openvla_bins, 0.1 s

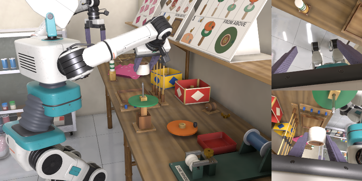R 31 -98 1063, -20 42 88, -95 14 -28, 56. L -233 -251 1491, 2 94 34, 71 22 -67, 128. Base. Camera 514, -2 -94 -34

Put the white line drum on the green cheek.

128 132 112 129 124 127 92 128 128 128 128 128 128 255 128 128 128
